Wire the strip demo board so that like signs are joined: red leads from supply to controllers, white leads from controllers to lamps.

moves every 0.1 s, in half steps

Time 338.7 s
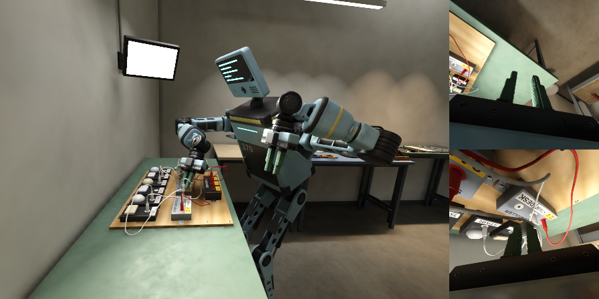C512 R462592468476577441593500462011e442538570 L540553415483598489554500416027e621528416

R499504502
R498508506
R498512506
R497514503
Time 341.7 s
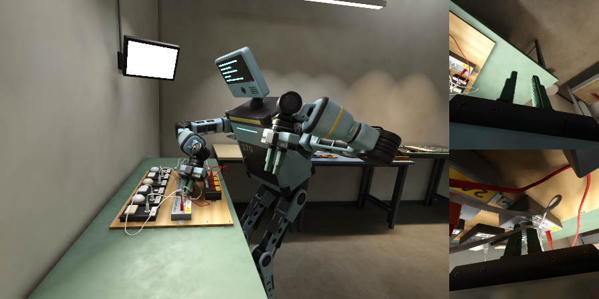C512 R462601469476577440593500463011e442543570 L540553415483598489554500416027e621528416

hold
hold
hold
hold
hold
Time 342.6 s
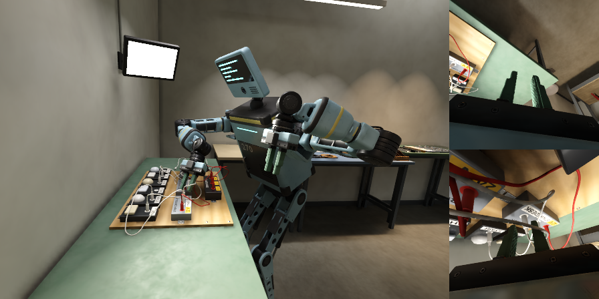C512 R463596473476577440593500463027e441540573 L540553415483598489554500416027e621528416

R505426571
R495420593502502501500
R479428607509518497500e486444584
R464444612518534491500e493446573
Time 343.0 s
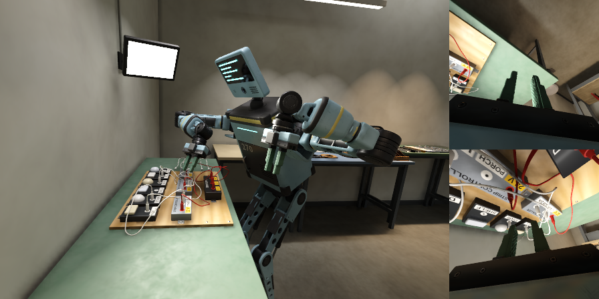C512 R461579494472579446589500455027e437529588 L540553416483598489554500416027e621528416

R460460611521544486500e498456565
R463474610523550482500e500468561
R468480607523552480500e504470554
R470486608522550478500
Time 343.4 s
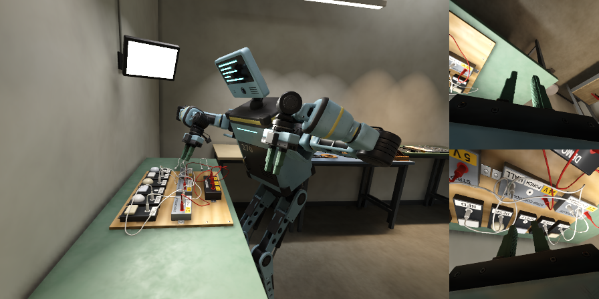C512 R453573517468590470567499426027e437521602 L540553415483598489554500416027e620529416

R471488604518550476500
R475496605519552474500
R476494602514552475500
R477494600512550475500e517500577
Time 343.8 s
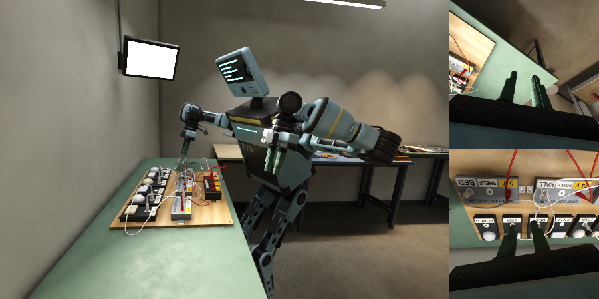C512 R448571540478597491535499406027e439521617 L540553415483598489554500416027e621528416

R477496598509550471500e523502579
R480498594507550471500e527508580
R481498593505550472500
R482500591501550471500
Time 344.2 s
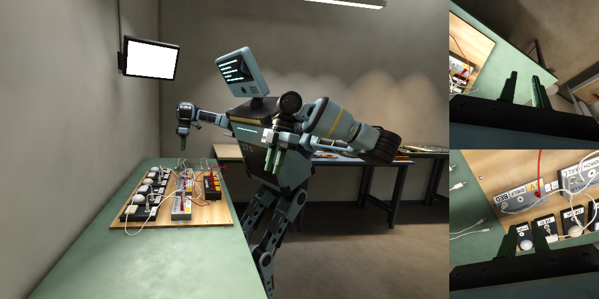C512 R444570557495600499503499400027e445522635 L540553415483598489554500416027e621528416

R483502587498550472500
R481502584496550472500
R482502582494548473500
R483504581490550474500
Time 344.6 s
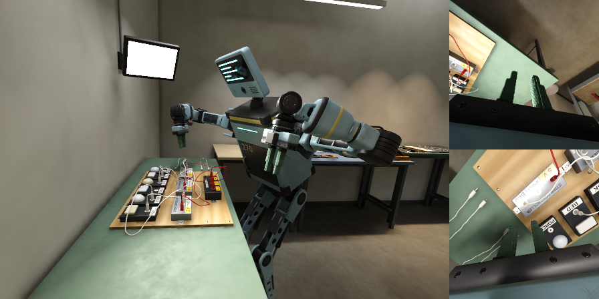C512 R440571578518598492462499407027e455527652 L540553415483598489554500416027e621528416

R483504574487550475500
R481506572486548477500
R480508569484548478500
R481510565481548479500
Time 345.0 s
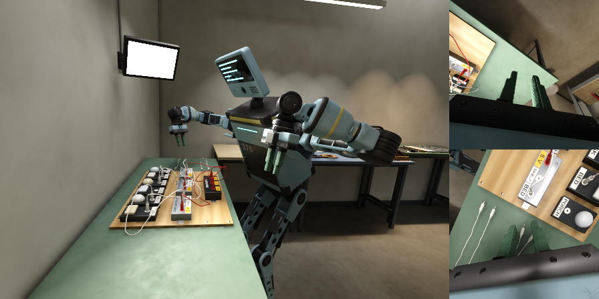C512 R436572593528592472431499428027e469531665 L540553415483598489554500416027e621528416

R480512563481550481500
R481516561478550483500e563514541
R478520556475550486500e564516537
R477524552475548488500e561516532
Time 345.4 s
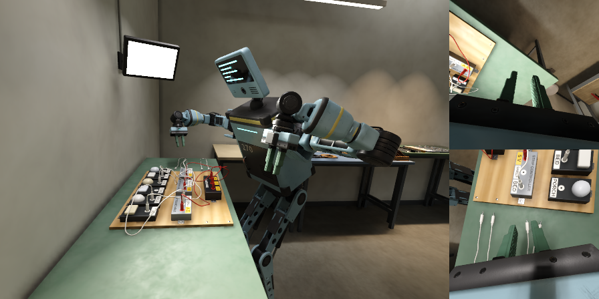C512 R431576605524581447409499458027e483534674 L540553415483598489554500416027e621529416

R477530547474548490500e559514527
R478538541473548491500e558514523
R480548531474546496500e553512519
R481558521477540499500e541512515
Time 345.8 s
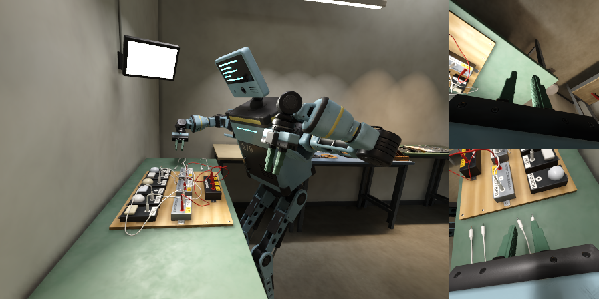C512 R427584613508570429401500488027e495537679 L540553415483598489554500416027e621528416

R486562510485528500500e521510507
R491560501494514500500e501506503
R496546499498506499500e494506498
R499530497
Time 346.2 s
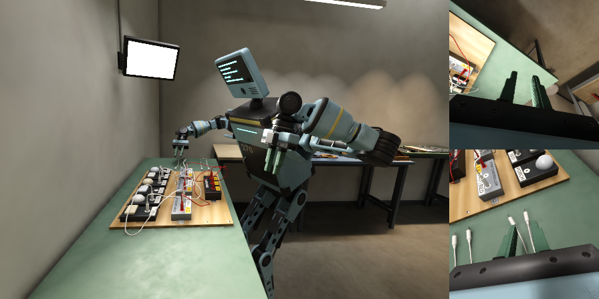C512 R425596614498564423400500503027e497538679 L540553415483598489554500416027e620529416

R501514498
hold
hold
R500504487e488486498 Le505486504
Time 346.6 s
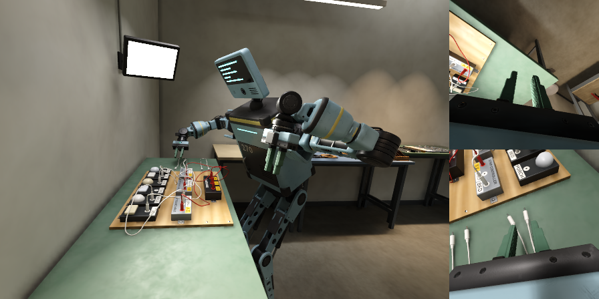C512 R425597614498564423400500503027e496539679 L540553415483598489554500416027e620529416

R498510474500498500500
R496520459500496500500
R497536449500494500500
R496538446
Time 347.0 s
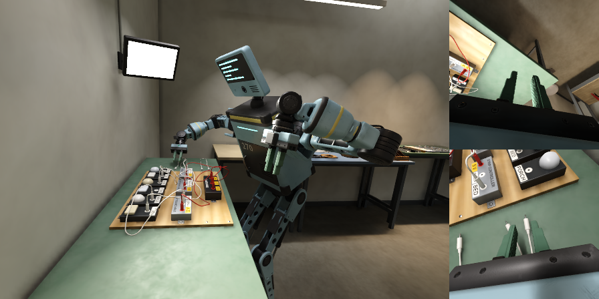C512 R425603604501564423400500499027e490536677 L540553415483598489554500416027e621527416

R495544456500496500500
R496542472
R499536483
R500526494
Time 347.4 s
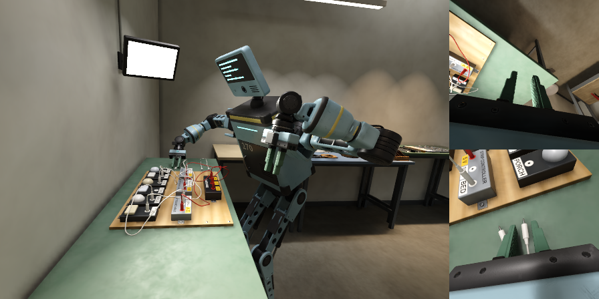C512 R424610599502564423400500498027e482536673 L540553415483598489554500416027e621527416

R499516497
R500508500
hold
R500506500502500501500
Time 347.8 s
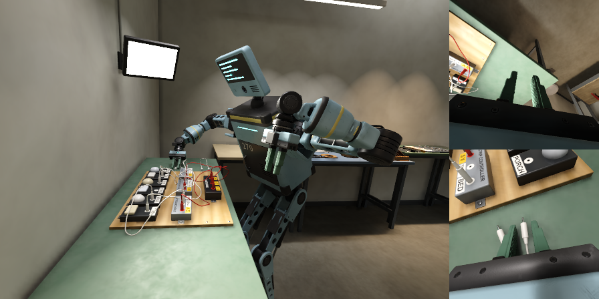C512 R424612599502564423400500498027e480536673 L540553415483598489554500416027e621527416

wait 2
R500504500
R499502502
hold
R501504504
hold
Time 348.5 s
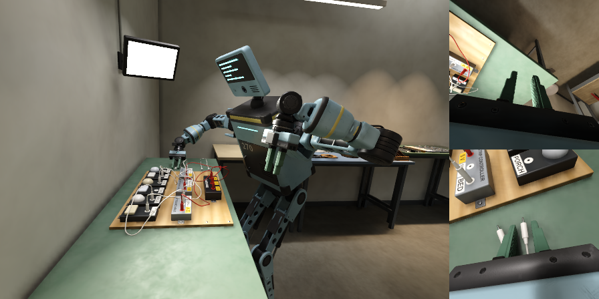C512 R424612599502564423400500498027e481536673 L540553415483598489554500416027e621527416

hold
R501506504502500501473
hold
hold
hold
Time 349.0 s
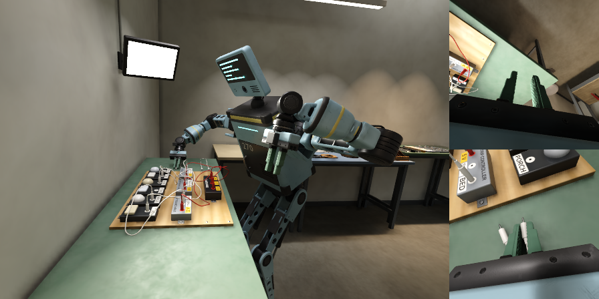C512 R425612599502564423400500498011e481536673 L541553415483598489554500416027e621527416

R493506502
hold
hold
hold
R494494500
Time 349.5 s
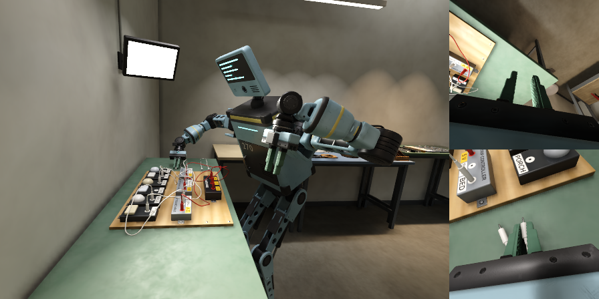C512 R425612599502564423400501497011e481536673 L541553415483598489554500416027e621527416

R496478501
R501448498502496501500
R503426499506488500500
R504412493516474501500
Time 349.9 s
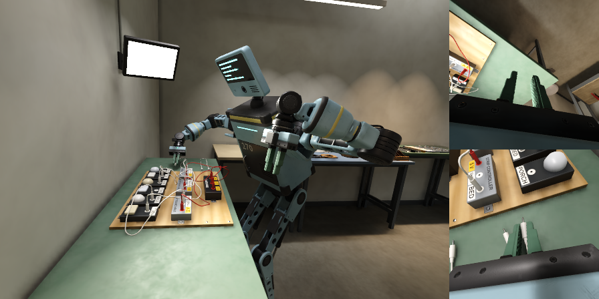C512 R424602599504566425400500494011e484535674 L540553415483598489554500416027e621527416

R505414491526460504500
R506428489531452508500
R504446487531450508500
R501458484530448512500
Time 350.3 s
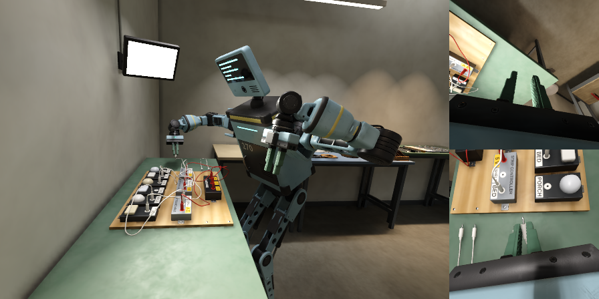C512 R425587597522581445407499462010e477533671 L540553415483598489554500416027e621527416

R499468483529450515500
R497476484528450517500
R495480482526450519500
R494482479522450522500e458482466
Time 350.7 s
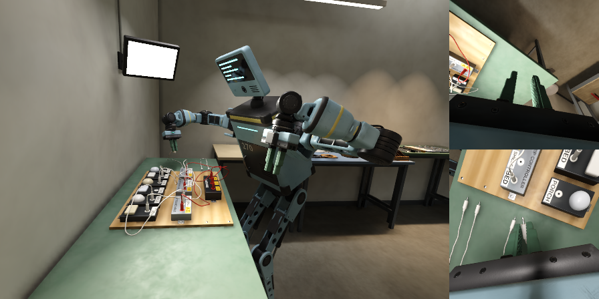C512 R425581593526592472428500430010e465530662 L540553415483598489554500416027e621527416

R494486479521450526500e464480469
R492488479519450527500e471482472
R490492478517452526500e473486473
R489492475514452530500
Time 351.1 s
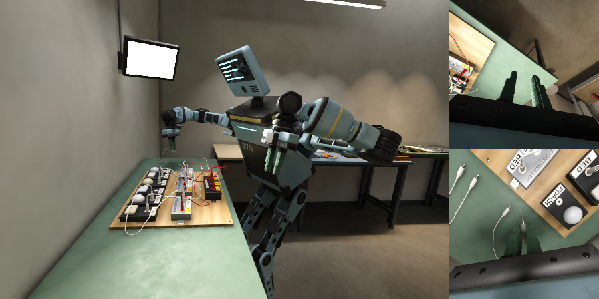C512 R423578589514599494458500409010e459527656 L540553415483598489554500416027e621527416

R488494473509450530500
R488496473507450532500
R488496473505450531500
R488498471502450532500
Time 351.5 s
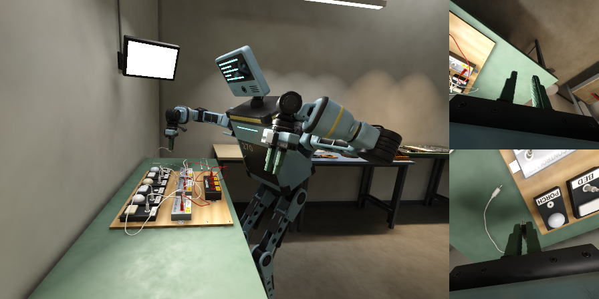C512 R420577584494600501490500400010e457525653 L540553415483598489554500416027e621527416

R487500469498452531500
R487502469494452532500
R489504469492450531500
R489506467490450530500
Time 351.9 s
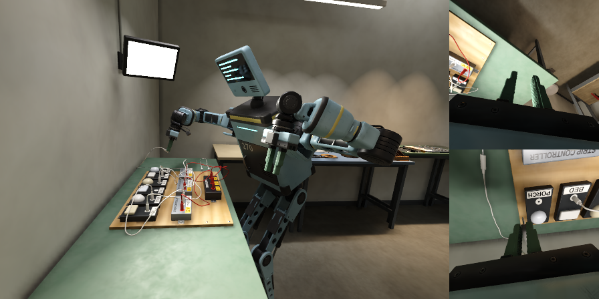C512 R418578577472596492527500404010e458527655 L540553415483598489554500416027e621527416

R490508465488452530500
R492516466485450527500
R493522468481450526500
R496530472480454523500
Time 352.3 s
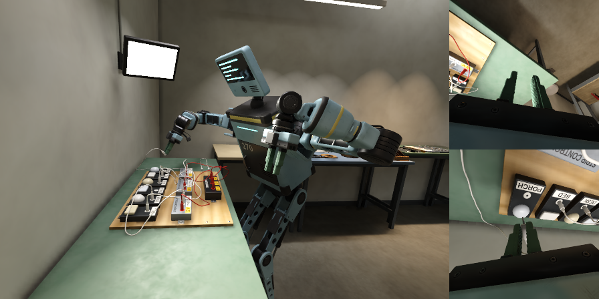C512 R416581569459585467564501423010e463530660 L540553415483598489554500416027e621527416

R497538476481460519500
R497548482488472513500
R497552491494486506500
R500546494497494501500
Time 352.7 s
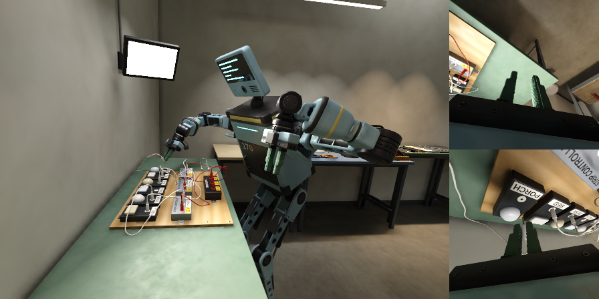C512 R415591565460577450579501439010e466533663 L540553415483598489554500416027e621527416

R501530498
R502516501
R500504500
R500500500
